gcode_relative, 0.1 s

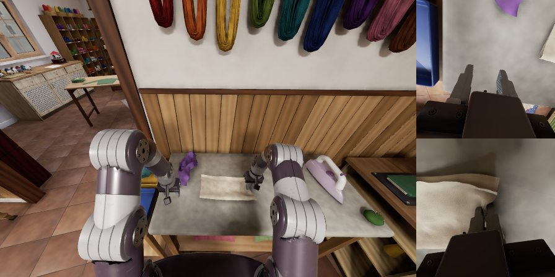R 508 -239 873, 0 8 -100, 0 -100 -8, 8. L 410 187 960, 9 0 -100, 1 -100 0, 43. Base. Camera 40 11 1626, 78 0 -63, 0 -100 1

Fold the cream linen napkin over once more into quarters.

T1 G91 G1 X0.0 Y0.1 Z-0.9 A0.0 B0.0 C0.0 S7.9
